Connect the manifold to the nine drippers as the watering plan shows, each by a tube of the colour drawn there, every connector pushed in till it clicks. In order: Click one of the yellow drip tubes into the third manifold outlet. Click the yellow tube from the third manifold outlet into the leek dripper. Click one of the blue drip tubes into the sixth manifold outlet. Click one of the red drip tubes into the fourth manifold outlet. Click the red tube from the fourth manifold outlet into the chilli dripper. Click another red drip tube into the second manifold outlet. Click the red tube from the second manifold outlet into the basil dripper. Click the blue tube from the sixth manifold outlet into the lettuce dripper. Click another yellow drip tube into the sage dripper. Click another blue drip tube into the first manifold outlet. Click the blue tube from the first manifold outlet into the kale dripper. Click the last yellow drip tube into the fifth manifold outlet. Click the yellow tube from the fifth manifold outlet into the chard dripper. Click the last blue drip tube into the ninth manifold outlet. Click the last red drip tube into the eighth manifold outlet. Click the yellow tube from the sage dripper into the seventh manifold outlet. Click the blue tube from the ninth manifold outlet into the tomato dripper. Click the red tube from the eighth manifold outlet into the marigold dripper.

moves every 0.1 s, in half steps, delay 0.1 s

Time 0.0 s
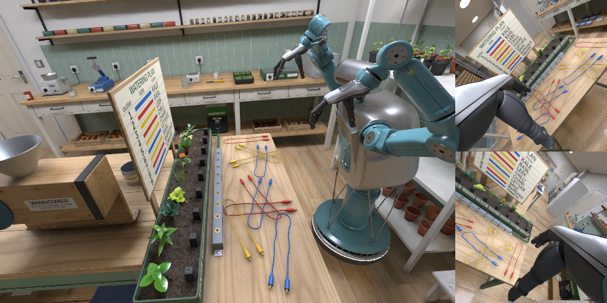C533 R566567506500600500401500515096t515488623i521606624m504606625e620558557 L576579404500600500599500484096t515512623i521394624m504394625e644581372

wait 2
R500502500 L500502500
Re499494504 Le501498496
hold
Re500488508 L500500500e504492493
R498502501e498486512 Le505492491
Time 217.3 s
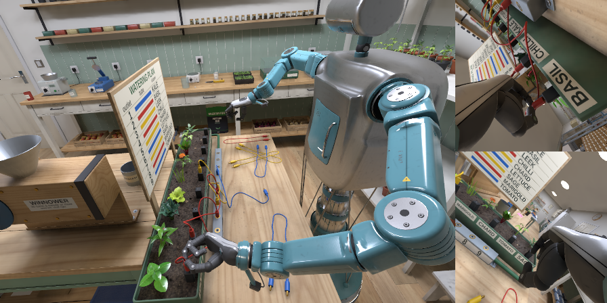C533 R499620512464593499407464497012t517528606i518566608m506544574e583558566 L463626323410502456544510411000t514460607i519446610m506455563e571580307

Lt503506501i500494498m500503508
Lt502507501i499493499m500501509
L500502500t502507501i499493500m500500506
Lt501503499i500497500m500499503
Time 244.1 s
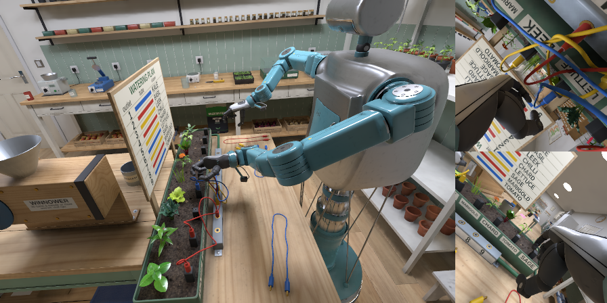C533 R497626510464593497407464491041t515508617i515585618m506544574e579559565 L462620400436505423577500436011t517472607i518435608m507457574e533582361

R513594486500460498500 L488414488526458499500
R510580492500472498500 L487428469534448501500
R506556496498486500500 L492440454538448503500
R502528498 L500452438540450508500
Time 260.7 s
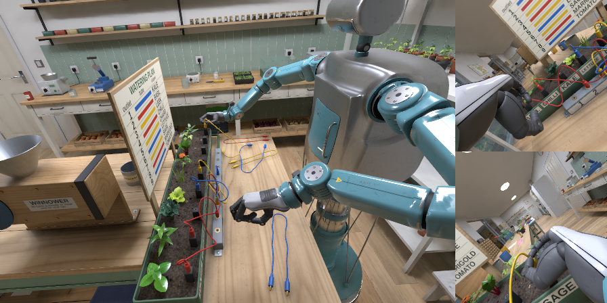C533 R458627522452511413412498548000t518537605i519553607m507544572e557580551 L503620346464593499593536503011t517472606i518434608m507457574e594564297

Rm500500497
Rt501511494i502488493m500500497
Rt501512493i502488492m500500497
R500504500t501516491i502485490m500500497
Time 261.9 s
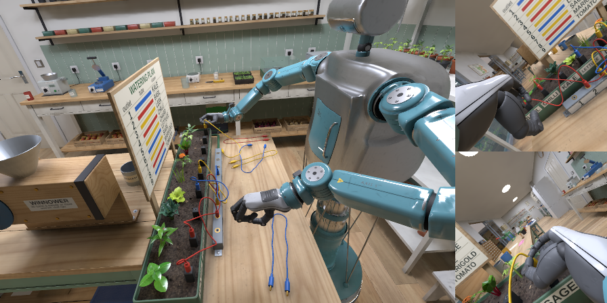C533 R457628521452509413412496548000t519538605i520552608m507545563e555582549 L504620346464593499593536503011t517472606i518434608m507457574e594564297

R508544506
hold
hold
R506538506
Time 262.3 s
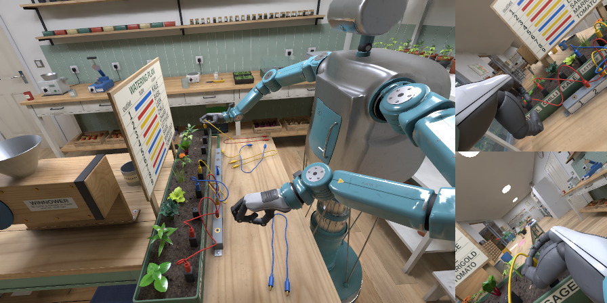C533 R457628521452508413412496548000t519538605i520552608m507545563e555582548 L504620346464593499593536503011t517472606i518434608m507457574e593564297

R506528508
R504518508
R502508508
R502504506
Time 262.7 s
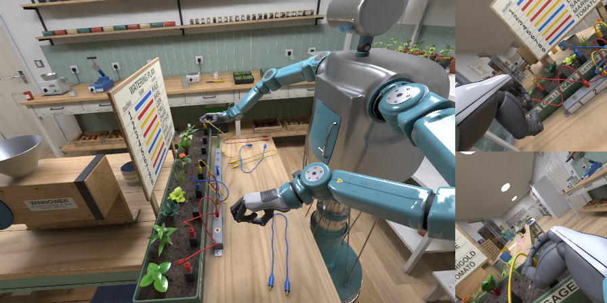C533 R457628521452510413412497548000t519538606i519552608m507545563e556581549 L504620346464593499593536503011t517472606i518434608m507457574e594564297

hold
R502504504
hold
hold
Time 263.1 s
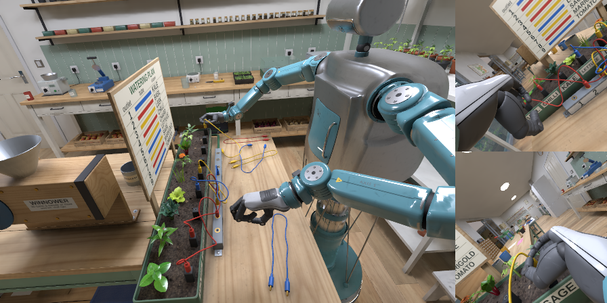C533 R457628522452511413412498548000t519538606i519552608m507545563e556581550 L504620346464593499593536503011t517472606i518434608m507457574e594564297

R502510504t502524483i505478481
R502518504t503525483
R504524504i506477480
R506530504t503525482e492510492
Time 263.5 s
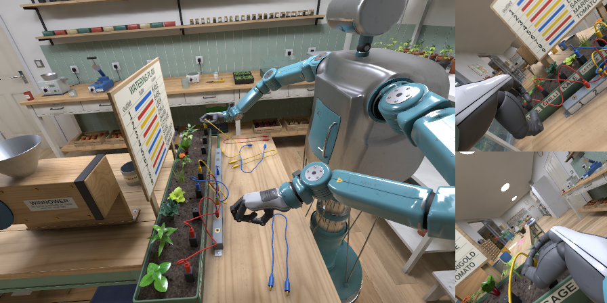C533 R457628522452510413412497548000t519538606i519552608m507545563e556581549 L504620346464593499593536503011t517472606i518434608m507457574e594564297

R506536504
R506542504
R508548506
R510552506
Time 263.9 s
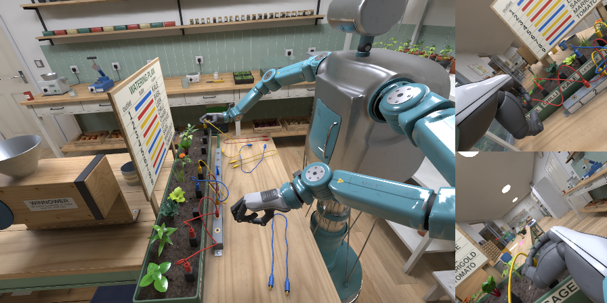C533 R457628522452508413412496548000t519538606i519552608m507545563e554582548 L504620346464593499593536503011t517472606i518434608m507457574e594564297

R510552506
hold
hold
hold
R508536504
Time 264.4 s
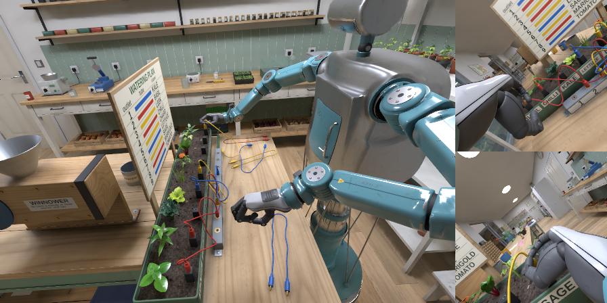C533 R457629522452508413412496548000t519538606i519552608m507545563e554583547 L504620346464593499593536503011t517472606i518434608m507457574e594564297

R506526504
R504516506
R502506506
R502496506
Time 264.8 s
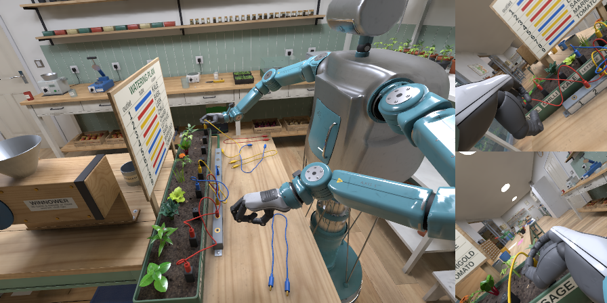C533 R457629522452510413412497548000t519538606i519552608m507545563e555582549 L504620346464593499593536503011t517472606i518434608m507457574e594564297

R500488506
R500486506
hold
hold
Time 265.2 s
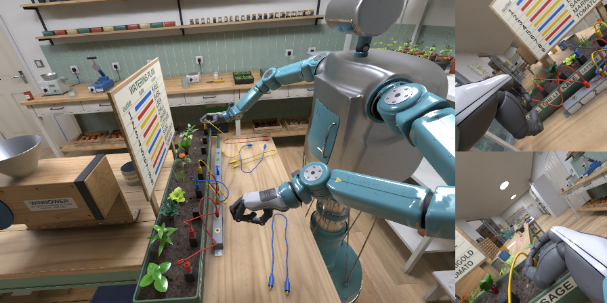C533 R458629522453512413412499548000t518538606i519552609m507545563e556580550 L503620346464593499593536503011t517472606i518434608m507457574e594564297

hold
R500500504
R502512504500500502500
R504520504
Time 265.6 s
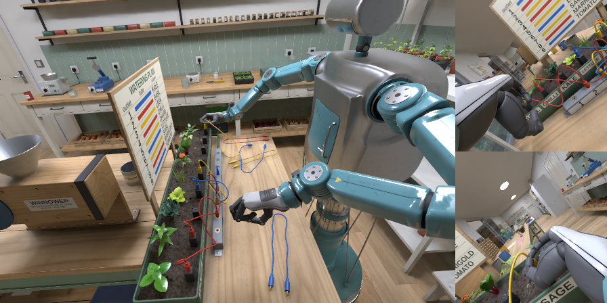C533 R458628522452511413412498548000t518538606i519552608m507545563e556581550 L503620346464593499593536503011t517472606i518434608m507457574e594564297

R504528504
R504528504
R504526504
R502514504
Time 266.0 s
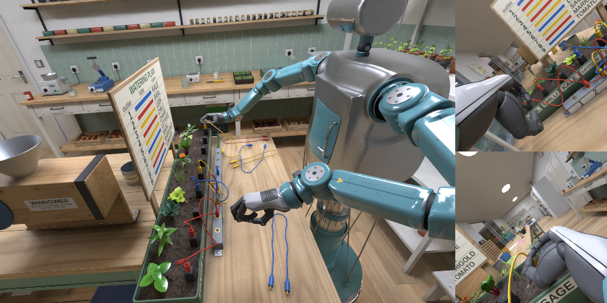C533 R458629522452509413412497548000t519538606i519552608m507545563e555582548 L504620346464593499593536503011t517472606i518434608m507457574e594564297

R502504506
R500502506
hold
hold
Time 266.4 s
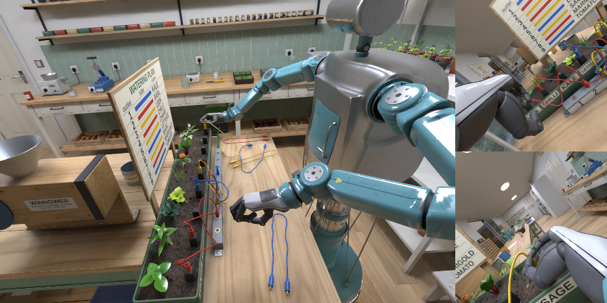C533 R458629522453511413412498547000t519538606i519552608m507545563e556581549 L503620346464593499593536503011t517472606i518434608m507457574e594564297

hold
R500500502
hold
hold
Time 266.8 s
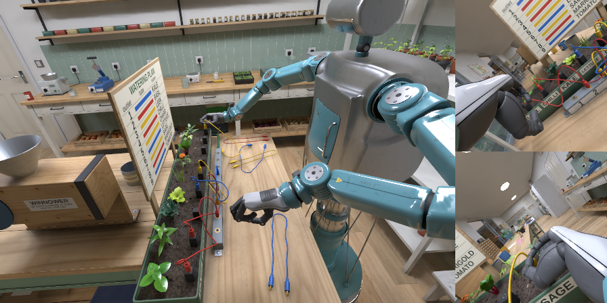C533 R458629522452511413412498548000t519538606i519552608m507545563e556581549 L503620346464593499593536503011t517472606i518434608m507457574e594564297

hold
R500500500
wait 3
Rt503525482
Rt502518488i504484487m500500502
Rt500504497i501498496m500497506
Rt499495501i499508499m500500507
Rt499494501i499509499m500500505
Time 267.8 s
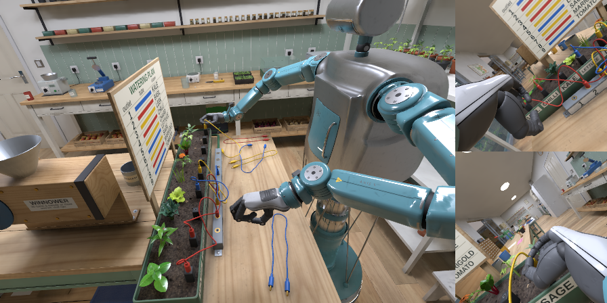C533 R458629522452511413412498548000t518538606i519554608m507543567e556581549 L504620346464593499593536503011t517472606i518434608m507457574e594564297

Rt499494501i499508500m500500503
Rt500497500i500503500m500500502
Rt500499500i500500501m500500502
Rt500501500m499500504
Re510510502
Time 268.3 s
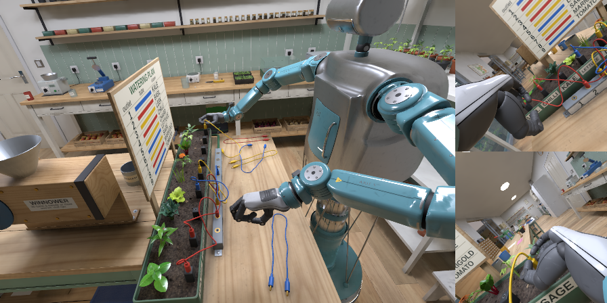C533 R458629522452511413412498548006t518532606i518562607m507544571e556581550 L503620346464593499593536503011t517472606i518434608m507457574e594564297

Rm500500502e516520503
Re518522503
Re516522501
Re516522501
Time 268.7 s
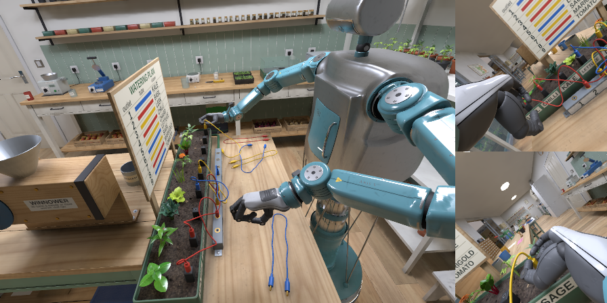C533 R458629522452511413412498548005t518533606i518562608m506543574e558584550 L503620346464593499593536503011t517472606i518434608m507457574e594564297

Re516522499
Re514522499
Re514522497
Re514524495
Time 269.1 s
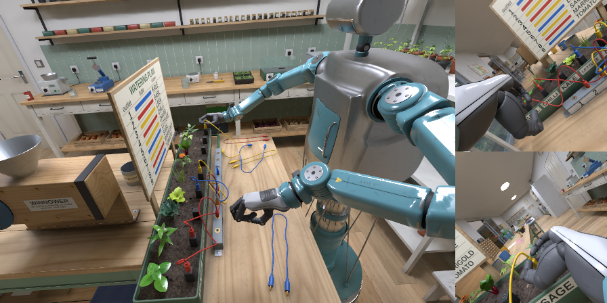C533 R458629522452511413412498548005t518533607i518562608m506543574e562589550 L503620346464593499593536503011t517472606i518434608m507457574e594564297

Re512522494
Re512522494
Re510522492
Re510522492
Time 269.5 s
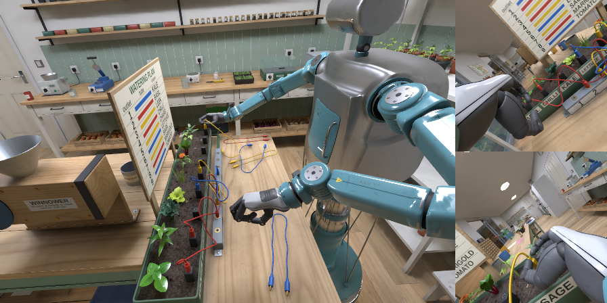C533 R458629522452511413412498548005t518533607i518562608m506543574e565593549 L503620346464593499593536503011t517472606i518434608m507457574e594564297

R502500500t500497500i500502500e510520492
R510492510t500495500i499504500e516508505
R519482521500496502500
R529476523506484502500
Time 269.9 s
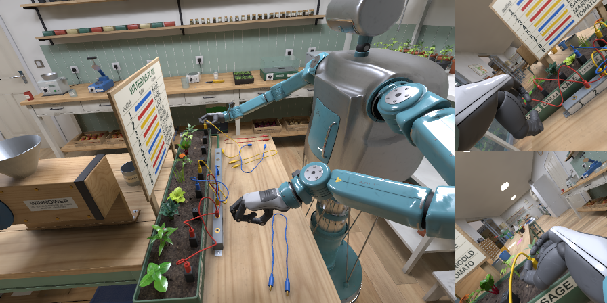C533 R458628523452511413412498548008t518530606i518564608m506543574e567597548 L503620346464593499593536503011t517472606i518434608m507457574e594564297

R533476519516470505500
R536476513526456509500
R536478505534446513500
R538482497537444517500
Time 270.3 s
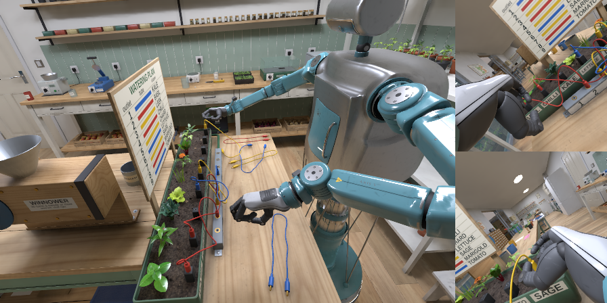C533 R467623527475522406404488523011t518528606i517566608m506543574e564588552 L503620346464593499593536503011t517472606i518434608m507457574e594564297

R538484489539446522500
R541484484541452528500
R543484480543456532500
R549486476545466538500
